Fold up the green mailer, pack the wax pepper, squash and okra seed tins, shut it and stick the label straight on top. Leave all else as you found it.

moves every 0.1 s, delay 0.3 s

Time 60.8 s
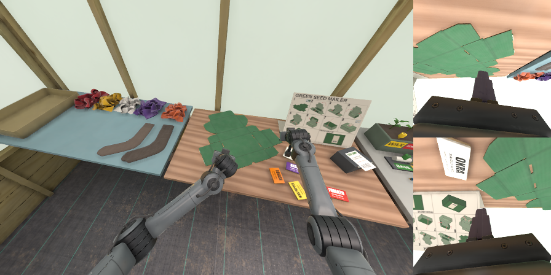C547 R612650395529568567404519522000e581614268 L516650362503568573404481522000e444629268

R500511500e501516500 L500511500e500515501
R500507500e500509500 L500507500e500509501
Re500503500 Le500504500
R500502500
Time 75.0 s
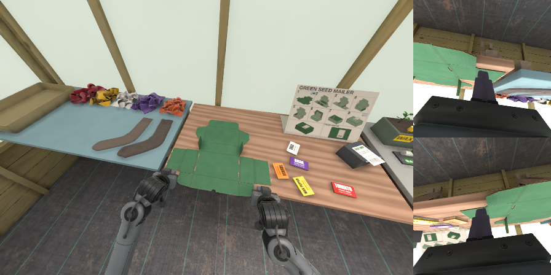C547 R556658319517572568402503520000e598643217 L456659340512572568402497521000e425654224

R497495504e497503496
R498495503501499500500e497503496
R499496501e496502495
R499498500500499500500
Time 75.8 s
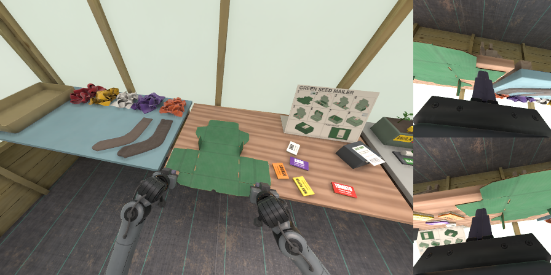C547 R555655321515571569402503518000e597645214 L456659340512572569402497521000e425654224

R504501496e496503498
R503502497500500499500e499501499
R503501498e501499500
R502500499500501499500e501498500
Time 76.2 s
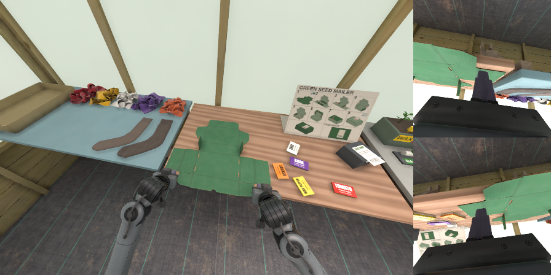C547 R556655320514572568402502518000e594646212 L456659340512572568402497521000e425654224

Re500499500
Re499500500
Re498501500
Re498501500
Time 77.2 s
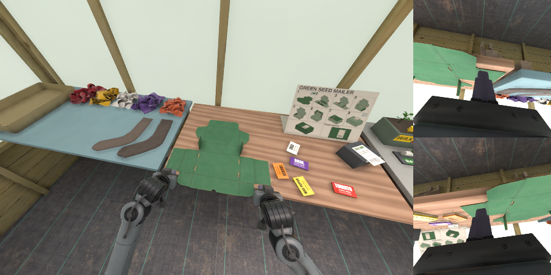C547 R557655319515572568402503518000e595646212 L456659340512572568402497521000e425654224

Re499500500
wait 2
R499508500 L501506500500499500500
R498517500 L501512501500498500500
R499521500 L501514501
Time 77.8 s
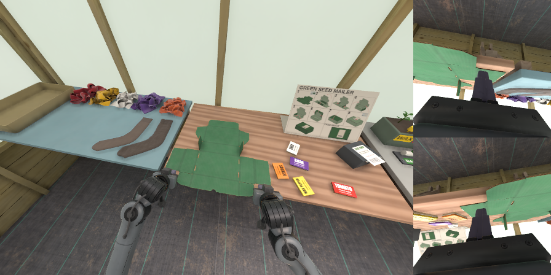C547 R557655320515572568402503518000e595646212 L456659340512572569402497521000e425654224

R498521499 L501513500500499500500
R499516499 L500511499
R500510500 L501509500
R497505501 L504505500
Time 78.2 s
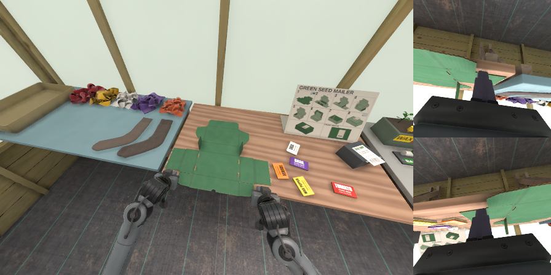C547 R557662320515572568402503519000e596646211 L457663341511572569402497519000e419653224

R493501502 L506501499
R493499502 L507499499
R492499501 L509499499
R491496500 L510497498
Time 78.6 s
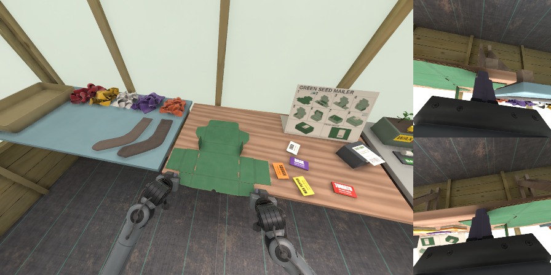C547 R555666320515572568402503519000e597645212 L458667341510572569402497518000e416653224

R492492500 L510493497
R491488501500498501500 L510488498
R490486501 L511486498500502499500
R489484501 L512485497
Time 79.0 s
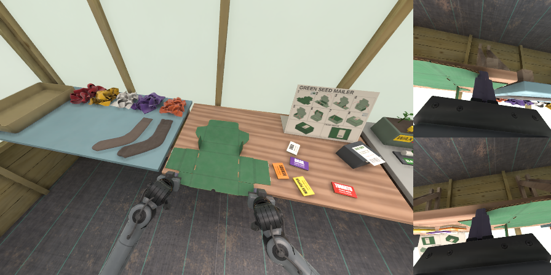C547 R555665320517572568402505520000e599643215 L458666341508572569401496517000e415652225

R487482501 L513483497
R483481501500499502500 L518482496499501498500
R477481503500500504500 L524481495499501496500
R469485505501500507500 L531485494499501493500
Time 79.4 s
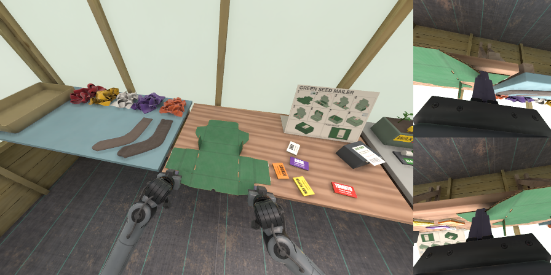C547 R553659321517572568402505519000e600641220 L460659340509572569402495517000e418653227

R463492506502499509500 L537492493498500491500
R461499506502500511500 L538499493498500490500
R462507506502500511500 L537508493498500490500
R469516505501500508500 L531516494499500492500
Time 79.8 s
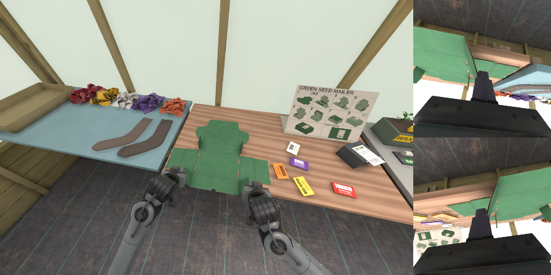C547 R542651322511572569402498519000e595641228 L471651338515572568402503518000e427653229

R476521504501499505500 L524521495499500495500
R484522503 L516523497
R490520501 L509521498500501499500
R496513500 L504512499
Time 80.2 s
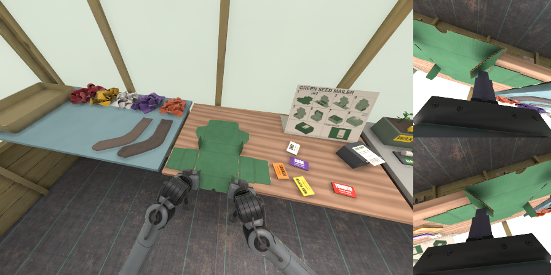C547 R528656325502571570403484519000e585646228 L486656335524571567403516517000e429654229

R499502499 L502501500499500500500
R501489497497500498500 L502488503495501503500
R501477495495499497500 L503473509491502506500
R502477492494499496500 L508472518489502507500
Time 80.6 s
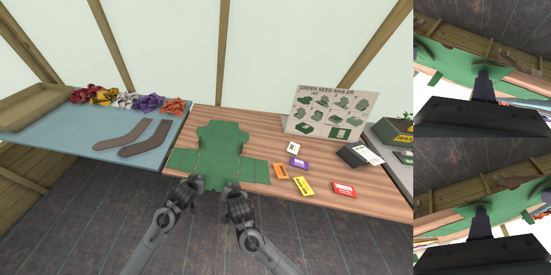C547 R524662326501571571403483518000e584647227 L489662335525571566403517518000e427654228

R500486485494500496500 L513481525488501507500
R498498478494500496500 L518492530488501507500
R497506473493499496500 L522501534489501508540
R499511475493499496500 L523508537490501507540
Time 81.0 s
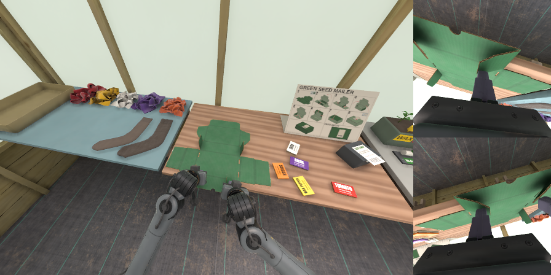C547 R524654321504576565402490519000e587642235 L493652342519582553402511518000e444648242

R501514481494500496500 L521512538491500506540
R503517488495500497500 L518517537493500505540
R504519493495500498500 L515519535495500504540
R504514496 L508513522497500502540
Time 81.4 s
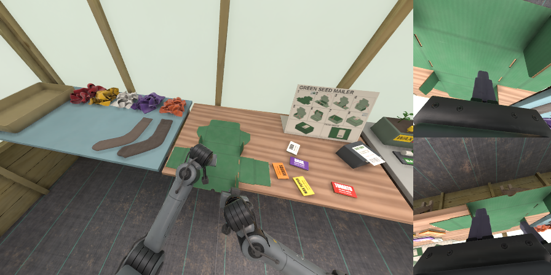C547 R524658311509582557402498518000e591639237 L503655358510592539402503518000e454633262

L502505508499500500540
L499502501500500500540
R499500499 L499501500500500500538
hold
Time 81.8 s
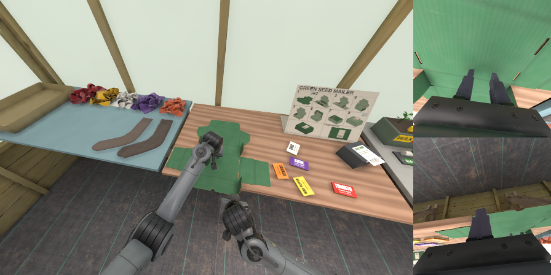C547 R525664309510584554402500519000e591641234 L507660368506594534402500518049e459620271

hold
hold
hold
hold
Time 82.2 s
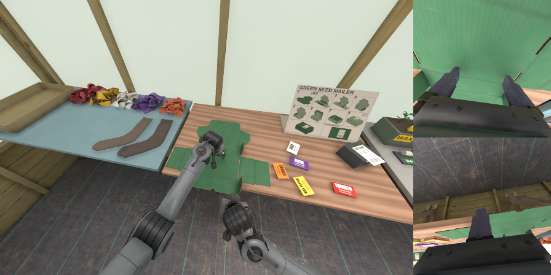C547 R525664309510584554402500519000e591641234 L507661368506594533402500518094e459620271

hold
L499499501
L499499502
hold
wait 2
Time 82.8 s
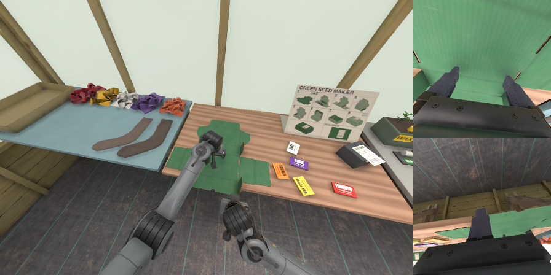C547 R525663309510584554402500519000e591641234 L506660368506594533402500518094e459620272

R499513502500501500500 L501508500501502500500
R497524505500502500500 L502515501501503500500
R498522508500502500500 L500519500
R501512512 L500517501
R503499512500501500500 L499515500499500500500
